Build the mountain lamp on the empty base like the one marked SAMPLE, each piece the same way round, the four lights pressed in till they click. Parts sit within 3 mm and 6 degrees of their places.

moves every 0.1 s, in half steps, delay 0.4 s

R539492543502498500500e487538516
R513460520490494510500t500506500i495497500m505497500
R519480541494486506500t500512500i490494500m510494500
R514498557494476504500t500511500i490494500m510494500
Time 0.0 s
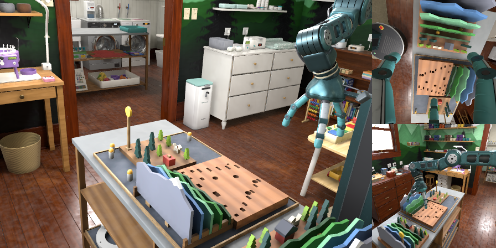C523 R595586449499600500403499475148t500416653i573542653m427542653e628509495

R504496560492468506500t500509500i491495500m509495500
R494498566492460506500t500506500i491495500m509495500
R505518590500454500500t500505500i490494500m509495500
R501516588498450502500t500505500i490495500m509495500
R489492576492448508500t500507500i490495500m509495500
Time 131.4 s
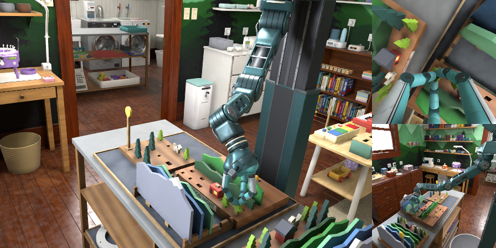C523 R549638441510599487441517579003t500496647i511506651m489506651e561576521

R498510500i469489477m531489478
R500510500i469489478m531489478
R500512500i469489477m530489478
R500508500t500505497i470489478m530489479
Ri470490478m530490479
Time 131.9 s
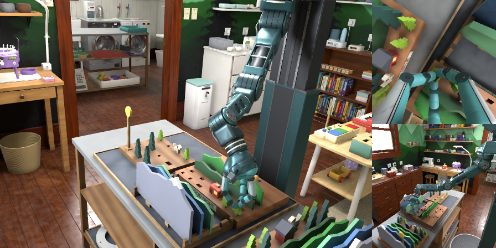C523 R548641441510599487441517579003t500496647i511506651m489506651e560575521

Ri470490478m530490479
Ri469489477m531489478
Rt500506497i467488475m532489477
R500500500i467488475m532489477
Ri468489476m531489477
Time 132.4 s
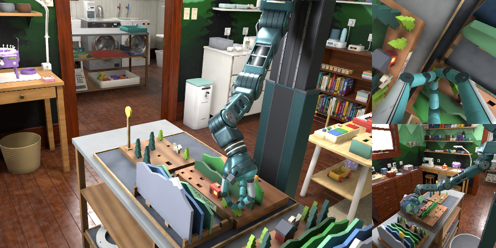C523 R548642441510599487441517579003t500496647i511506651m489506651e560574521

R500502498i469489477m532489477
Ri468489476m532489477
Ri468488476m532489477
Ri468489476m532489477
Rt500503498i482493490m517494490
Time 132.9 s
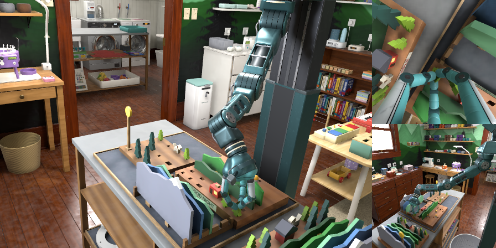C523 R548641441510599487441517579003t500496647i511506651m489506651e560575521

Rt500500501i499500500m501500500
Rt500499500i501500500m499500500
Rt500498500i501501500m499500500
Rt500497499i501501499m499500499
Rt500497500i502501499m499501499
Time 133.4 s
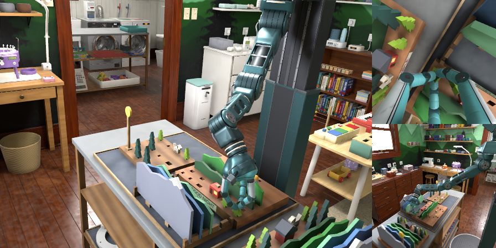C523 R548641441510599487441517579004t500496647i511507652m488507652e560574521

Rt500489503i506504500m494504500
Rt500488504i508504501m492505501
Rt500489504i505503501m495503501
Rt500493502
R500492500t500496501
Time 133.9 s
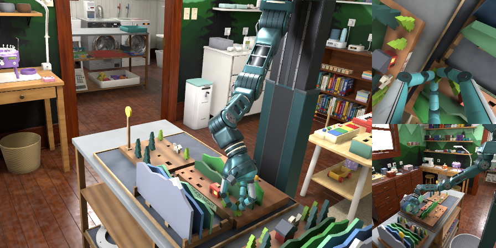C523 R548642441510599487441517579013t500490648i515509651m485509651e560574521

R500482502
R496476502
R490474504500502502500
R476472505500506504500
R460474511502514506500
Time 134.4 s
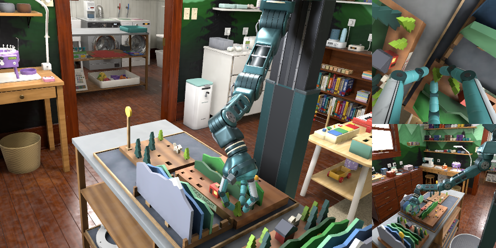C523 R548640441510599487441517579029t500478652i520511652m480512652e560575521

R439470518502522508500
R421470525502528512500
R409470531500534514500
R401470533497538516500
R407478531497536516500
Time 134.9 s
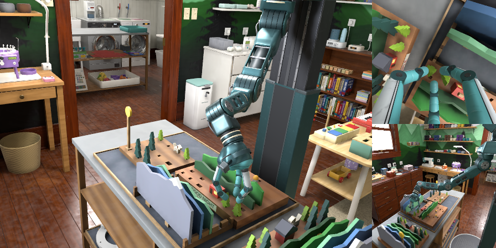C523 R539632443505599487448514585029t500478652i520511652m480512652e559578524

R417486523498532514500
R431498518496528512500
R447506514496522510500
R464514511498514506500
R478518507500508504500
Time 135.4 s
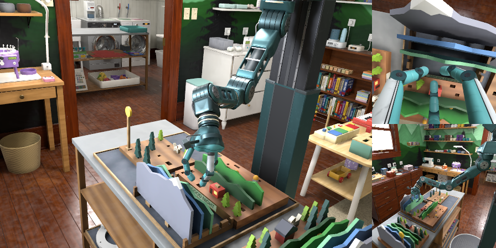C523 R514626451487598486476511597029t500478652i520511652m480512652e554581530

R488516504500504504500
hold
R500502500
hold
hold
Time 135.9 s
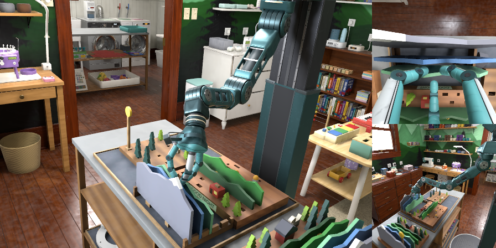C523 R505629454480597486488512599029t500478652i520511652m480512652e553582532

R500508500
R500518498500500498500
R502524498
R500524500
R500522502
R500516502
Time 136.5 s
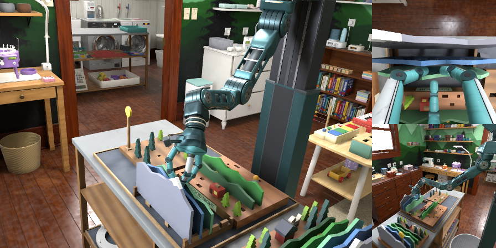C523 R505631453480597486488512599029t500478652i520511652m480512652e553582532

R500510500
hold
hold
R500500500
hold
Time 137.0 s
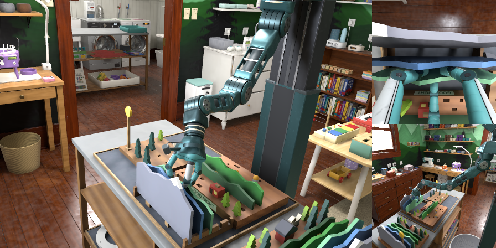C523 R505636454481597486488512599029t500478652i520511652m480512652e553583532

hold
Rt500505500i496498500m504498500
Rt500510500i491495500m509495500
Rt500506500i495497500m505497500
Rt500508497i489494495m511494495
Rt500518490i477487484m524486484
Rt500528481i467481471m535480470
Rt500525482i469482472m537479468
Rt500521484i472484474
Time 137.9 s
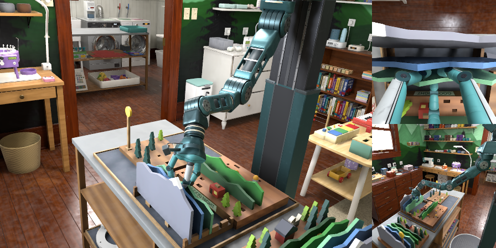C523 R505637453481597486488512599015t500485652i514508652m485509653e553582532

Ri473484475
hold
hold
R498482498
R498466498
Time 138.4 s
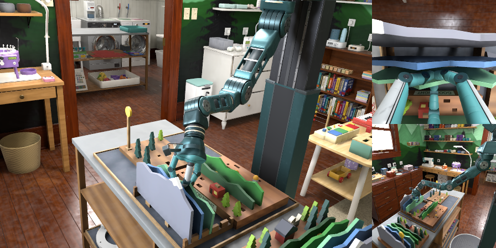C523 R505637454481597487488511599003t500493648i505503647m486508651e553582532

R500458500
R504460506500500500500
R514464514504502496500t500520486
R523466525504502496500
R539460539506502494500
R554456554510502490500
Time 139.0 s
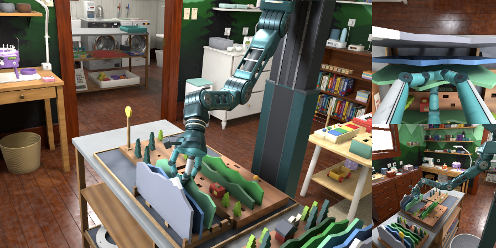C523 R506630454481597487488511599002t500494647i505503647m486508652e553583532

R566452564510504488500
R574456571512504486500
R584460571513502484500
R588466567512502486500
R586476561512500486500
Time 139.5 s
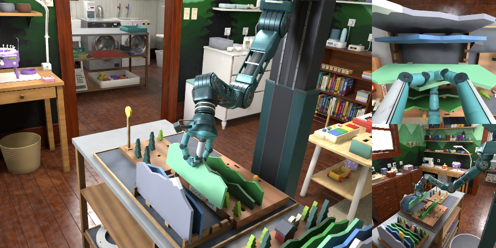C523 R518619466488599493491506599002t500494647i505503647m486508652e558589537

R582484555510500486500
R573498545508498488500
R559512534506498490500
R545532522504498492500
R536548511500496496500
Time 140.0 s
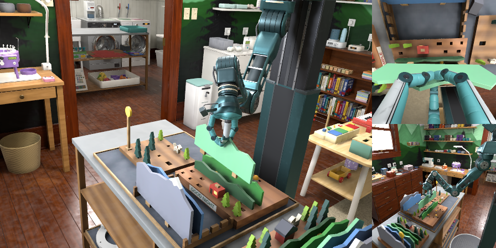C523 R540611484499600502493498600002t500494647i505503647m486508652e565596543

R524558503
R514558500498498498500
R506546498
R502532500
R500518500
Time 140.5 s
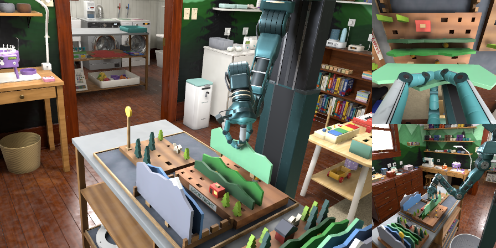C523 R552620489504600504490496599002t500494647i505503647m486508652e573602550

hold
hold
hold
hold
R500502500498498504500
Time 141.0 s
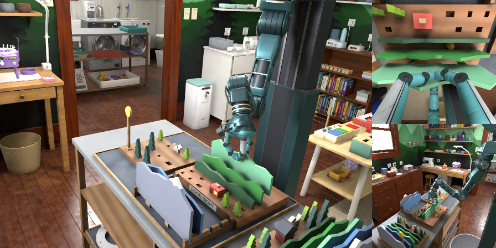C523 R553628489505600504490497599002t500494647i505503647m486508652e575604554

R500504500496498506500
R502506500496498508500
R502504500498498506500
R502504500
R500504500
R500508500
R498508500
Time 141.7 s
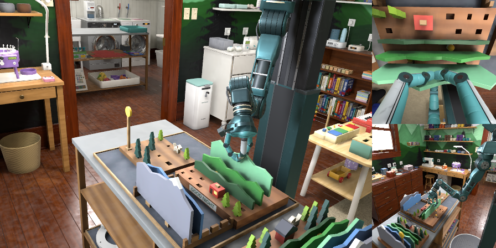C523 R553629489500600501488499599002t500494647i505503647m486508652e576605556

R500508500
R500510500
R500510500
R500510502
R500510502
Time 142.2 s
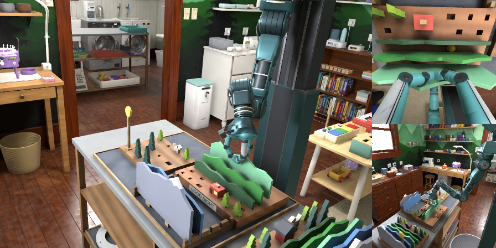C523 R553631489500600501488499599002t500494647i505503647m486508652e577606557

hold
R500502500
hold
hold
R500502500t500517488i476486479m534480472
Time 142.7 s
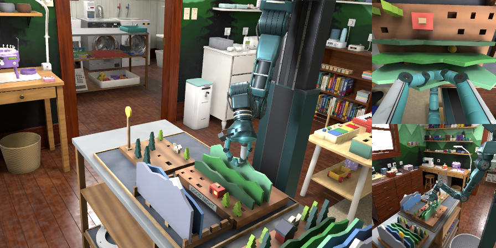C523 R553634489500600501488499599002t500494647i505503647m486508652e577606558

Rt500504496i490494492m520488486
Rt500489504i508504503m502499498
Rt500483505i514508505m495503501
Rt500484505i515509506m494504501
Ri513508504m493504501
Rt500498501i505503502m497502501
Ri501500500
R500494500t500501500i498499500m501499500
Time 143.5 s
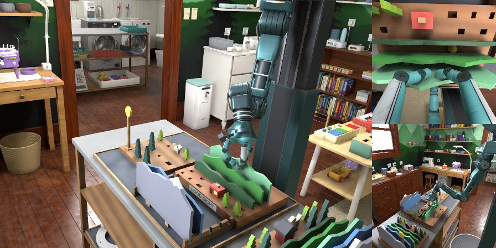C523 R553634489500600501488499599024t500479652i516509651m482510652e577606558

R500488500
R500478500
R500470500
R500474500
R500486500
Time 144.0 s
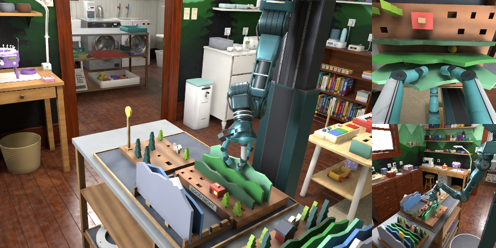C523 R553633489500600501488499599030t500477653i521512653m480512653e577606558

hold
hold
hold
R500484500t500501500
R498468500500498500500
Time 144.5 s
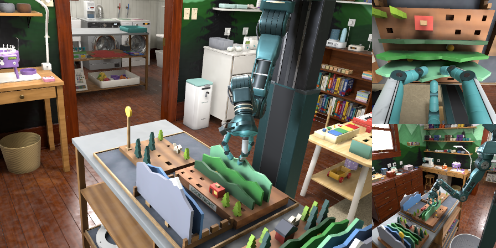C523 R553628489500600501488499599030t500477653i520512653m480512653e576605556

R492464500498492504500
R482472499498484506500
R472482501498474510500
R462492501498466512500
R452502502497458516500
R444510502497454520500
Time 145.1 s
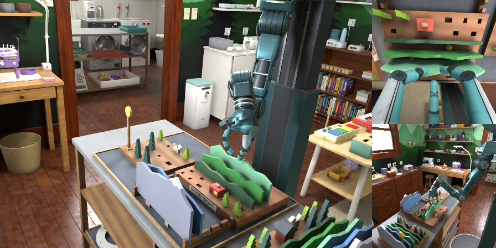C523 R552622489498600500484499599029t500478653i520512653m480512653e574603553

R442518504499452522500
R440522506501450522500
R440524506501450522500
R442526506501452522500
R442528506503452522500
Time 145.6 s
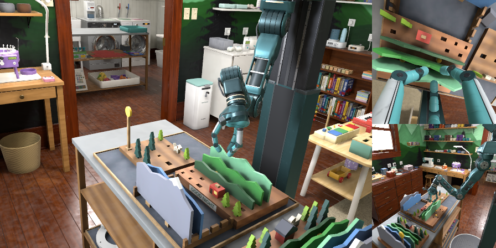C523 R539622489484599495450497587029t500478653i520512653m480512653e569602552

R442528508505454524500
R442528508505454524500
R446528508505454524500
R446528510507456524500
R448526512509456524500
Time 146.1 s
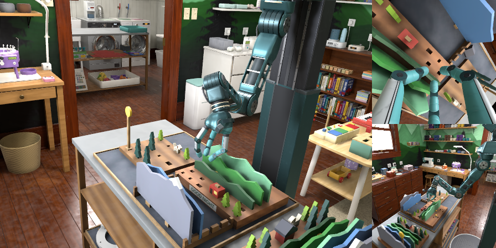C523 R524628490470595487421483559029t500478653i520512653m480512653e565601553

R449524514509456524500
R451524516509454524500
R453524518513454522500
R457522521515454523500
R461520523517452521500
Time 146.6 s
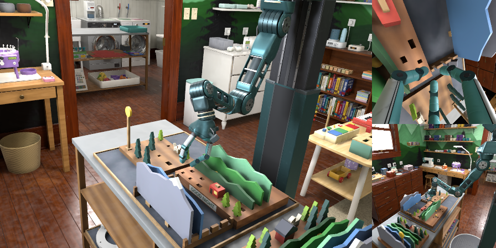C523 R507636493457587476410460517029t500478653i520512653m480512653e561600554

R465518527519450519500
R471514529521450519500
R475512531521450517500
R479512535524450515500
R483508537526450513500
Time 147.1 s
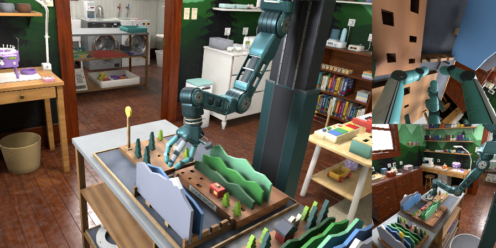C523 R495643499453581466423443472029t500478653i520512653m480512653e557599556

R489504538528450511500
R493500540528450509500
R496496544528450505500
R498494546530450503500
R502490548530450501500
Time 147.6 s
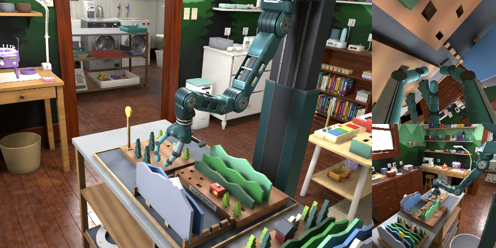C523 R489646508459583463454446430029t500478653i520512653m480512653e556599557

R506488550530452501500
R512486550530454497500
R514484551528454495500
R516480553528454493500
R520480553528456489500
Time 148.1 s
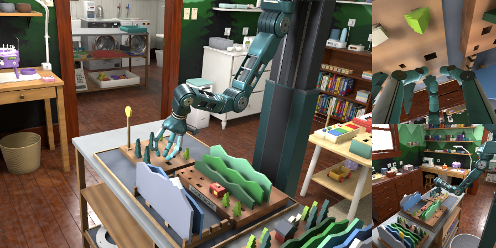C523 R489644521472591469496467406029t500478653i520512653m480512653e557600560

R522486551526460489500
R520492547522462489500
R519500541520466489500
R517508535516472491500
R513520524512480492500
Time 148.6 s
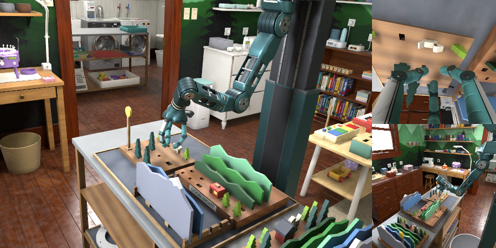C523 R494640534487598484532489406029t500478653i520512653m480512653e558602562

R510524514508488494500
R506518506
hold
hold
hold
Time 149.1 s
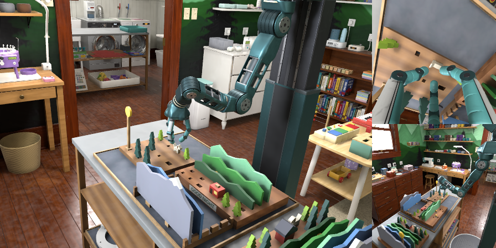C523 R499642545499600499558500418029t500478653i520512653m480512653e562604565

R498508500
R498518502
R500524502500498500500
R500526500
R500522500
R502516500
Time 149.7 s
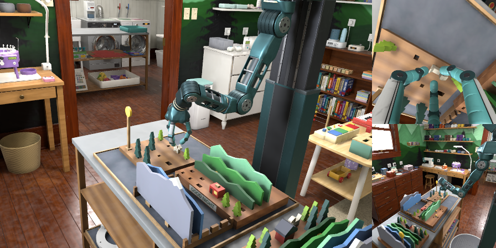C523 R499644545500600500559500419029t500478653i520512653m480512653e563604566

R500508500
R500504500
R500502500
hold
hold
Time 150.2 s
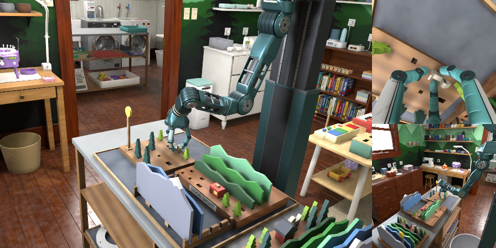C523 R499650546500600500559500419029t500478653i520512653m480512653e564605567

Ri491495500m509495500
Ri490494500
Ri490494499m510494500
hold
Ri493496498m508496499
Ri490494496m511494496
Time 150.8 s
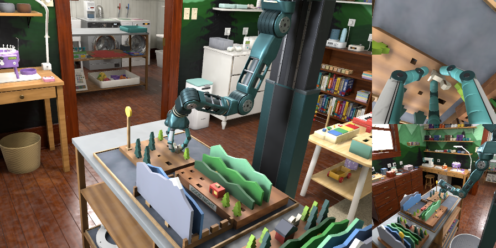C523 R499650545500600500559500419024t500478653i517510653m484510653e564605567

Ri487492495m513492494
Ri484491492m516491491
Ri482490490m516490490
Ri482490489
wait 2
R500486500
R500472500
R498462490
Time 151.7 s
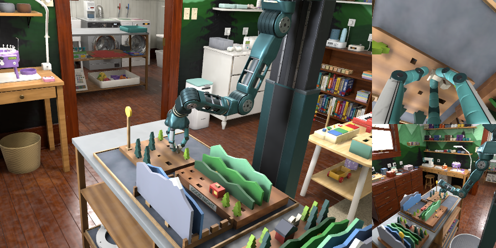C523 R499650545500600500559500419016t500478653i511506654m488507654e564605567

R499462480
R499464458
R500468438500498500500
R505476416502496498500
R511482400500494498500
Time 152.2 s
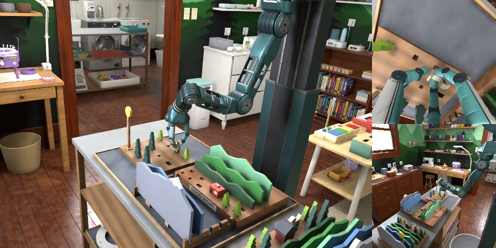C523 R499643543500600500559500419016t500478653i511506654m488507654e562604565

R520490395500494500500
R526498395500496500500
R532502395500496500500
R536502397
R539500401
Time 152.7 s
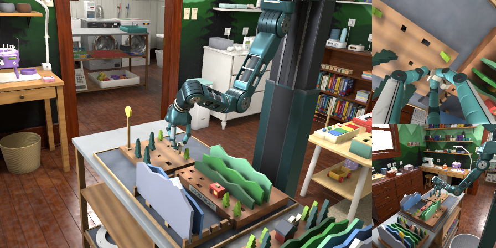C523 R501637521500600501562501422016t500478653i511506654m488507654e558597551

R541500407
R539500419498504500500
R536502435498506500500
R534506451498508500500
R527510467498508500500
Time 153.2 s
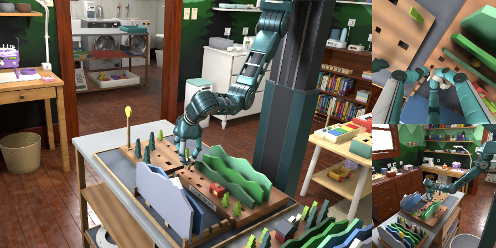C523 R510638496500600501564501423016t500478653i511506654m488507654e558589537

R517516483
R506520492
R502514498
hold
hold
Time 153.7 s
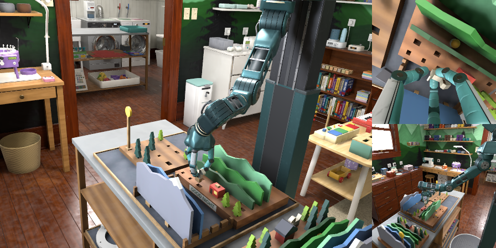C523 R519640481500600501559501419016t500478653i511506654m488507654e560580525

hold
R500500500498502500500
R500502500
R500504500498502500500
R500508500498502500500
R500510500
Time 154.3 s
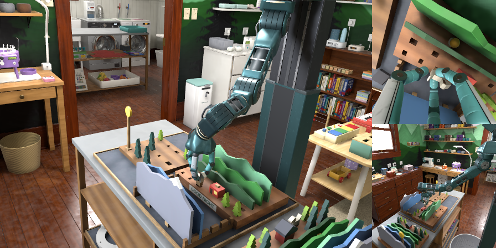C523 R519642481500600500558500419016t500478653i511506654m488507654e560580525

R500510500
R500510500
R500510500
R500510500
R500508500
